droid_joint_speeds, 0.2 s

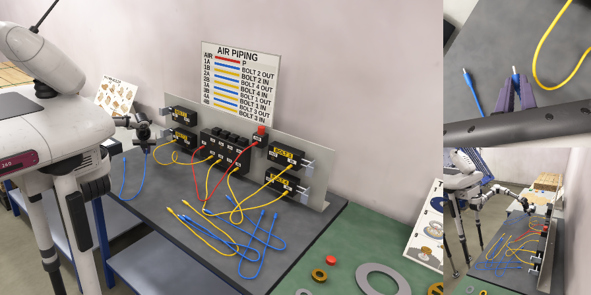R joints -85 102 100 102 -76 -67 -67, 722 360 926, 30 30 -91, 71 -70 0, 11. Torso joints 648. Base. Camera -150 -853 1705, 69 57 -46, 65 -76 4

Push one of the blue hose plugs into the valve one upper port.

[0.16, 0.17, -0.25, 0.12, -0.28, -0.11, 0.27, 1.00, 0.004, 0.000, 0.000, 0.00]
